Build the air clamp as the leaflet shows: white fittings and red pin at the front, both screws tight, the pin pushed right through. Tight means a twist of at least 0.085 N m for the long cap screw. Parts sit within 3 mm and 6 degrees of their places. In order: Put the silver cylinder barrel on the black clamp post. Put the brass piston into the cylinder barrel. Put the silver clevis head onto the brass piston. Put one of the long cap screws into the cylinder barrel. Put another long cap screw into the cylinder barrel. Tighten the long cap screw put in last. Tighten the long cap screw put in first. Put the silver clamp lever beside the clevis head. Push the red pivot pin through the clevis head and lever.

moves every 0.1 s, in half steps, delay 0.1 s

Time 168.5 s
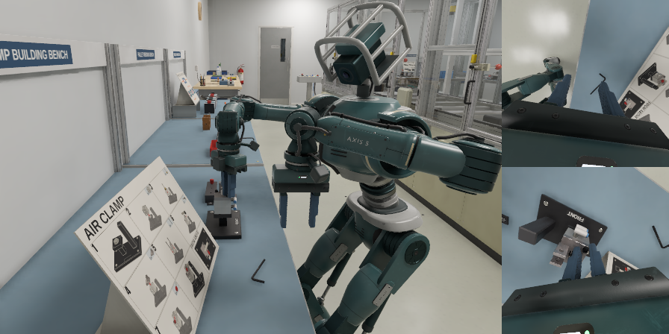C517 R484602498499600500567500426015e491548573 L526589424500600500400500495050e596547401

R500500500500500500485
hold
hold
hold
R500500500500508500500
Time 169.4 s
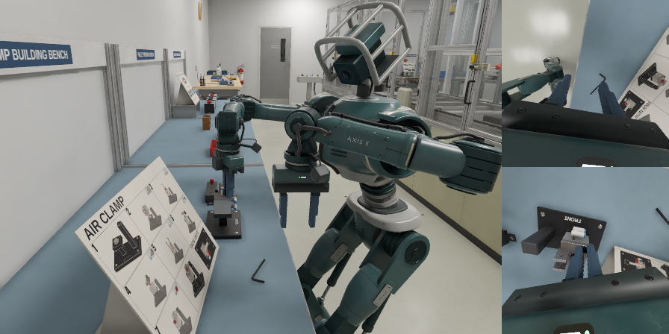C517 R484602498499600500538500407009e491547573 L526589424500600500400500495050e596547401

R501500498498620499500
R501500498500620500500
R501500498500620500500e503486499
R499500497498620499500
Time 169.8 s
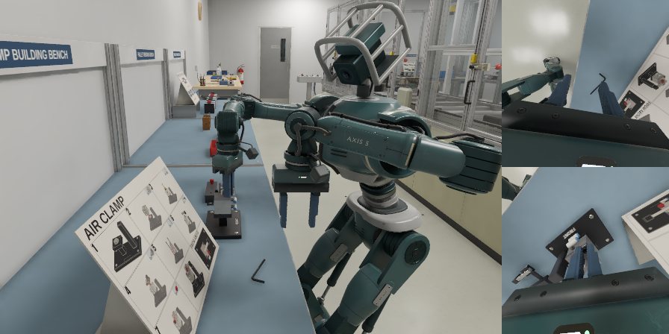C517 R484602499500600500453500412009e492546573 L526589424500600500400500495050e596547401

R499500497498620499500
R499500497499620502500
R499500497499620502500
R499500497499620502500
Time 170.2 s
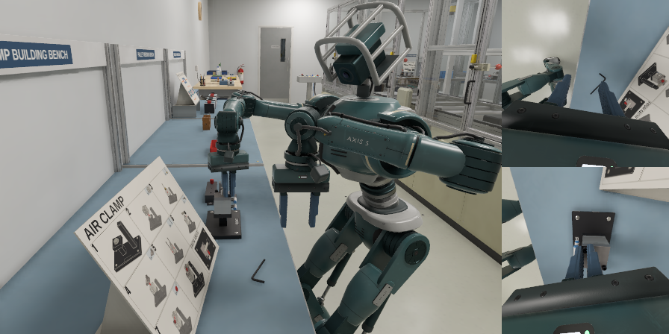C517 R484602499500600500402500479009e492544573 L526589424500600500400500495050e596547401

R499500497497620501500
R499500497498620499500e504482498
R498500499500620500500
R500500500500622500500
